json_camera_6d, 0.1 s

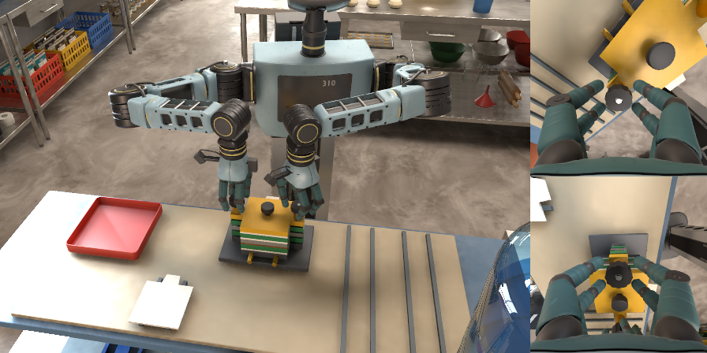R -68 54 1141, 1 79 61, 19 -60 78, 38, tips 18 -27 131, 19 27 131, -19 27 131, -19 -27 131. L 79 68 1120, 1 79 61, -55 -51 67, 38, tips 19 27 131, 19 -27 131, -19 -27 131, -19 28 131. Base. Camera 897, -1 -79 -61
{"right": {"position": [-0.068, 0.054, 1.141], "rotation": [-0.982, -0.103, 0.157, 0.187, -0.603, 0.776], "gripper": 0.038, "thumb": [0.018, -0.027, 0.131], "index": [0.019, 0.027, 0.131], "middle": [-0.019, 0.027, 0.131], "ring": [-0.019, -0.027, 0.131]}, "left": {"position": [0.079, 0.068, 1.120], "rotation": [-0.837, 0.344, -0.425, -0.547, -0.508, 0.666], "gripper": 0.038, "thumb": [0.019, 0.027, 0.131], "index": [0.019, -0.027, 0.131], "middle": [-0.019, -0.027, 0.131], "ring": [-0.019, 0.028, 0.131]}, "base": [0.000, 0.000, 0.000]}

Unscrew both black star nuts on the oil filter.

{"right": {"position": [-0.068, 0.054, 1.141], "rotation": [-0.632, -0.465, 0.619, 0.775, -0.395, 0.494], "gripper": 0.038, "thumb": [0.018, -0.028, 0.131], "index": [0.019, 0.028, 0.131], "middle": [-0.019, 0.027, 0.131], "ring": [-0.019, -0.027, 0.131]}, "left": {"position": [0.079, 0.068, 1.121], "rotation": [-0.993, -0.062, 0.097, 0.115, -0.611, 0.783], "gripper": 0.038, "thumb": [0.019, 0.027, 0.131], "index": [0.019, -0.028, 0.131], "middle": [-0.019, -0.027, 0.131], "ring": [-0.019, 0.027, 0.132]}, "base": [0.000, 0.000, 0.000]}
